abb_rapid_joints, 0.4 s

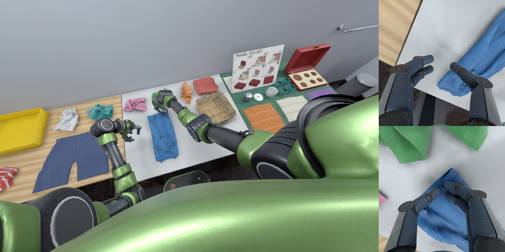R joints -21 36 43 29 -48 131, 661 45 805, 0 0 -100, -56 -83 0, 7, tips 0 -12 144, 12 13 145, -12 12 146. L joints 12 -1 113 38 -96 118, 471 233 907, 0 0 -100, 50 -87 0, 32, tips 0 25 145, 12 -24 147, -12 -24 147. Torso joints 673. Base. Camera 94 -16 1658, 42 -12 -90, -27 -96 0
T_ROB_R: MoveAbsJ [-21.0,35.7,43.2,29.5,-48.4,131.0], vmax, fine, tool0;
T_ROB_R: g_MoveTo 6.9;
T_ROB_R: Set_thumb [0.0,-11.6,143.9];
T_ROB_R: Set_index [11.5,13.1,145.5];
T_ROB_R: Set_middle [-11.5,11.7,145.5];
T_ROB_L: MoveAbsJ [11.6,-1.4,113.3,37.8,-95.6,117.7], vmax, fine, tool0;
T_ROB_L: g_MoveTo 31.6;
T_ROB_L: Set_thumb [0.0,24.8,145.1];
T_ROB_L: Set_index [11.5,-24.0,146.5];
T_ROB_L: Set_middle [-11.5,-23.8,146.6];
Set_torso [673.3];
Set_base [0.0,0.0,0.0];

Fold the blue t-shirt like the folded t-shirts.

T_ROB_R: MoveAbsJ [-21.2,36.3,42.2,29.5,-47.9,131.0], vmax, fine, tool0;
T_ROB_R: g_MoveTo 33.4;
T_ROB_R: Set_thumb [0.0,-25.9,145.7];
T_ROB_R: Set_index [11.5,24.2,146.8];
T_ROB_R: Set_middle [-11.5,24.7,147.0];
T_ROB_L: MoveAbsJ [10.9,-0.5,112.2,37.6,-95.1,118.1], vmax, fine, tool0;
T_ROB_L: Set_thumb [0.0,24.7,145.2];
T_ROB_L: Set_index [11.5,-24.1,146.4];
T_ROB_L: Set_middle [-11.5,-24.0,146.9];
